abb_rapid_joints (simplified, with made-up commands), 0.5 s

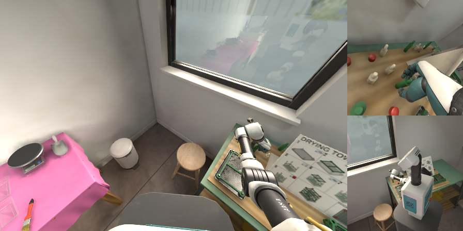R joints 33 18 45 -23 -76 90, 492 -514 57, 0 0 -100, -7 -100 0, 27, tips 15 27 124, 23 69 125, 6 68 125, -10 40 66, -21 39 59. Torso joints 458. Base. Head 4 46. Camera 73 1 762, 69 5 -72, 7 -100 0
MoveAbsJ [32.7,18.0,44.9,-22.7,-76.4,89.6], v10, fine, tool0;
g_MoveTo 26.9;
Set_thumb [15.2,26.7,124.1];
Set_index [23.5,68.9,125.3];
Set_middle [6.2,68.4,124.9];
Set_ring [-9.6,39.9,65.7];
Set_little [-21.2,39.2,59.1];
Set_torso [458.1];
Set_base [0.0,0.0,0.0];
Set_head [4.2,45.8];

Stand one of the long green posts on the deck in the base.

MoveAbsJ [33.1,17.7,42.3,-23.4,-74.4,90.8], v30, fine, tool0;
g_MoveTo 12.4;
Set_thumb [15.2,31.6,124.3];
Set_index [23.7,59.3,125.4];
Set_middle [6.3,59.3,125.1];
Set_ring [-9.7,39.9,65.7];
Set_little [-21.1,39.0,60.5];
Set_base [0.0,-0.1,0.0];
